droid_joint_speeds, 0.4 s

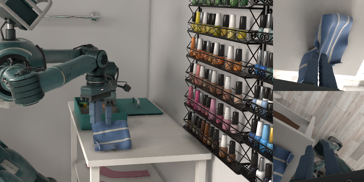R joints 106 85 -92 129 -80 100 -90, 318 -340 871, 0 0 -100, -70 -71 0, 18. L joints 92 3 -94 90 92 -77 86, 401 -102 793, 0 -15 -99, 0 -99 15, 5. Torso joints 236. Base. Camera 128 -1768 1273, 22 95 -20, 98 -22 2

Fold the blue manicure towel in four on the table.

[0.00, 0.00, 0.00, 0.00, 0.00, 0.00, 0.00, 0.84, -0.24, 0.52, -0.11, 0.42, -0.26, 0.32, -0.08, 1.00, 0.000, 0.000, 0.000, 0.000]
